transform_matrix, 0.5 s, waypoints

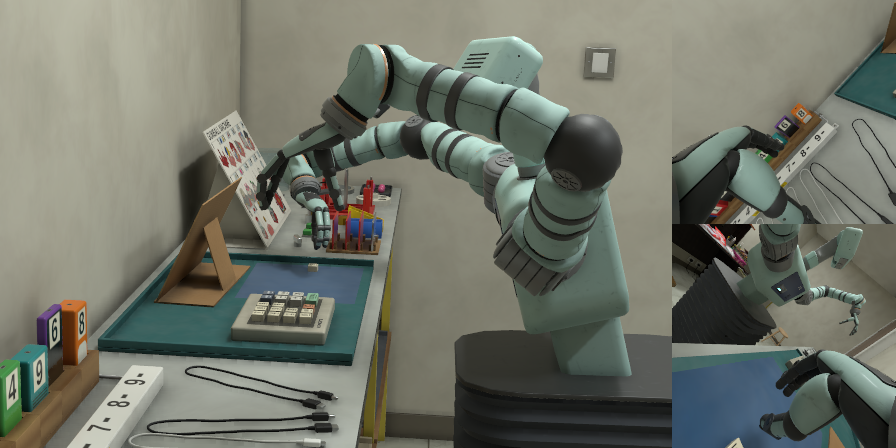R 490 -426 75, -9 31 -95, -35 88 32, 32, tips 12 17 105, 18 61 105, 4 62 105. L 439 348 317, 0 0 -100, -100 0 0, 81, tips 13 10 103, 18 -89 104, 3 -90 105. Base. Camera 269 1816 616, 8 -97 -22, -100 -9 3
right matrix: -0.933 -0.349 -0.093 0.490 -0.360 0.881 0.307 -0.426 -0.025 0.319 -0.947 0.075; gripper: 0.032; thumb: 0.012 0.017 0.105; index: 0.018 0.061 0.105; middle: 0.004 0.062 0.105
left matrix: 0.001 -1.000 -0.001 0.439 -1.000 -0.001 -0.002 0.348 0.002 0.001 -1.000 0.317; gripper: 0.081; thumb: 0.013 0.010 0.103; index: 0.018 -0.089 0.104; middle: 0.003 -0.090 0.105
base: 0.000 0.000 0.000

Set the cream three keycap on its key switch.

right matrix: -0.999 -0.050 0.017 0.507 -0.041 0.939 0.341 -0.456 -0.033 0.339 -0.940 0.047; thumb: 0.013 0.017 0.105
left matrix: 0.001 -1.000 -0.002 0.439 -1.000 -0.001 -0.002 0.348 0.002 0.002 -1.000 0.316
